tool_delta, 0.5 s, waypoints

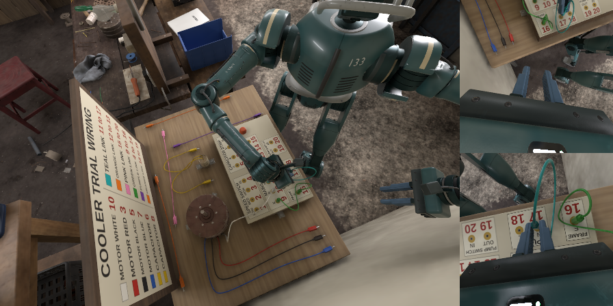R 163 760 252, 53 82 22, 39 -1 -92, 12. L 395 618 131, -51 85 12, 22 0 97, 25. Base. Camera 1598, -7 91 41, 100 8 0

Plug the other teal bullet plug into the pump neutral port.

R490500513500499501488 L500500500 B500500501
